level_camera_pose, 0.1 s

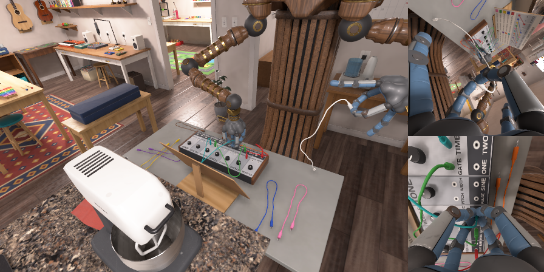R 110 796 982, 1 100 1, 99 -1 16, 4, tips 0 -10 177, 11 0 178, 1 14 178, -12 0 178. L 522 442 701, -62 66 43, -49 11 -87, 4, tips 0 11 163, 127 0 171, 1 -12 164, -130 0 170. Base. Camera 879, -5 59 80, 100 9 0
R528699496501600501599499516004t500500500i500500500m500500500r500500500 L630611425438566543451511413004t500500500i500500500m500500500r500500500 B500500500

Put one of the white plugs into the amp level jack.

R528699495501600501599499516000t500536470i452502452m500451453r550500451 L632603423436561546446506416000t500482484i498500501m499526475r495500496
